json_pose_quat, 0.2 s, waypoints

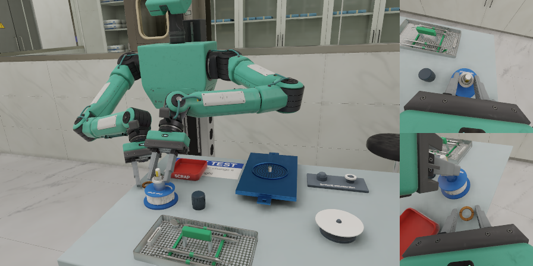R 687 146 16, 59 41 -70, 58 -82 0, 43. L 747 220 69, 69 0 -73, 0 -100 0, 35. Base. Camera 1339 556 419, -89 -32 -33, -33 94 -5
{"right": {"position": [0.687, 0.146, 0.016], "rotation": [0.117, -0.878, -0.279, -0.372], "gripper": 0.043}, "left": {"position": [0.747, 0.220, 0.069], "rotation": [0.001, 0.930, 0.002, 0.369], "gripper": 0.035}, "base": [0.000, 0.000, 0.000]}

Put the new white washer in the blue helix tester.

{"right": {"position": [0.687, 0.146, 0.014], "rotation": [0.115, -0.878, -0.280, -0.370]}, "left": {"position": [0.747, 0.220, 0.067], "rotation": [0.001, 0.930, 0.002, 0.368], "gripper": 0.055}}
